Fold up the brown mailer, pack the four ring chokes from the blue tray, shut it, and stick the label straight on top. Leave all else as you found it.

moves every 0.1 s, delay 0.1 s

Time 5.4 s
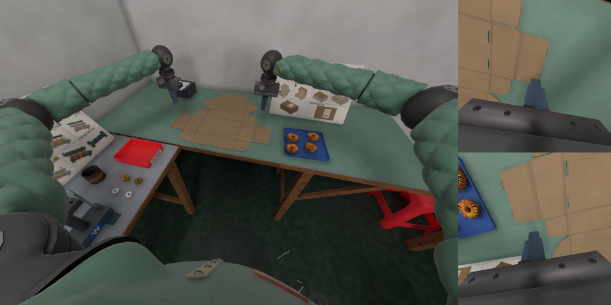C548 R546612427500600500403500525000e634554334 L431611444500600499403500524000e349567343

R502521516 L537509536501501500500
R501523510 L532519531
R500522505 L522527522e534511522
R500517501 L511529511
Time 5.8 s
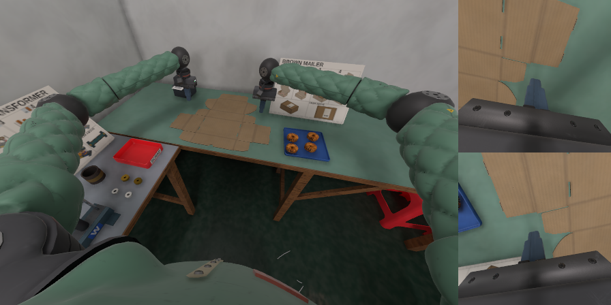C548 R546622434499600500403499526000e629559336 L444618458500600499403500525000e366571356

R500511499 L505524504
R501504499 L501514500
hold
hold
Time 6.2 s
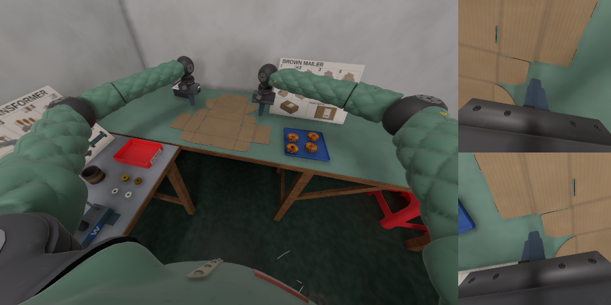C548 R546627434500600500403500526000e628562337 L446627461500600500403500525000e370574358

hold
hold
hold
R500498498 L501497498
R500497498 L501496497
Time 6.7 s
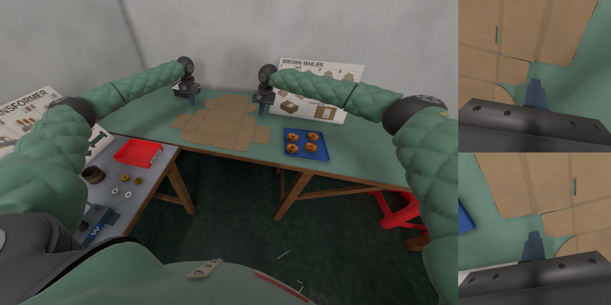C548 R546627434500600500403499526000e628562337 L446627461500600500403500525000e370574358

R501497498
hold
hold
hold
R499507500 L501507500
